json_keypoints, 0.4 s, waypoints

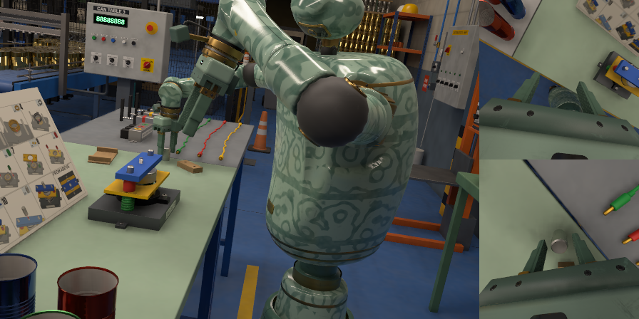R 395 -559 36, 0 0 -100, -70 -72 0, 48. L 398 262 300, 34 2 -94, 6 -100 0, 70. Base. Camera 466 1118 470, -19 -95 -25, -98 16 13
{"right": {"points": [395.4, -558.9, 155.9, 419.2, -535.1, 35.8, 371.8, -583.7, 36.0]}, "left": {"points": [357.2, 259.2, 412.5, 400.5, 216.7, 299.6, 395.3, 306.4, 299.6]}, "base": [0.0, 0.0, 0.000]}

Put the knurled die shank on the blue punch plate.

{"right": {"points": [395.2, -558.9, 156.1, 402.3, -552.2, 36.1, 388.3, -566.5, 36.1]}, "left": {"points": [357.2, 259.2, 412.5, 400.4, 216.7, 299.6, 395.3, 306.4, 299.6]}, "base": [0.1, 0.1, 0.000]}
